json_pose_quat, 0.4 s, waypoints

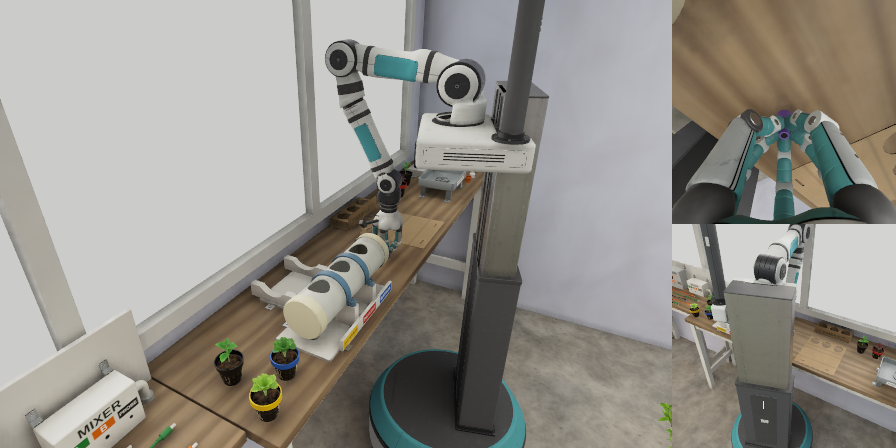R 255 -40 35, 0 0 -100, -31 -95 0, 7, tips 0 -11 145, 11 -3 145, 7 9 145, -6 10 145, -11 -3 145. Base. Camera 126 1279 785, 21 -87 -44, -98 -22 -3
{"arm": {"position": [0.255, -0.040, 0.035], "rotation": [0.001, 0.988, -0.156, -0.002], "gripper": 0.007, "thumb": [0.000, -0.011, 0.145], "index": [0.011, -0.003, 0.145], "middle": [0.007, 0.009, 0.145], "ring": [-0.006, 0.010, 0.145], "little": [-0.011, -0.003, 0.145]}, "base": [0.000, 0.000, 0.000]}

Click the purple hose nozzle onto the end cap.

{"arm": {"position": [0.255, -0.040, 0.043], "gripper": 0.030, "thumb": [0.000, 0.016, 0.124], "index": [-0.025, 0.009, 0.110], "middle": [-0.015, -0.021, 0.111], "ring": [0.016, -0.023, 0.109], "little": [0.025, 0.008, 0.110]}}
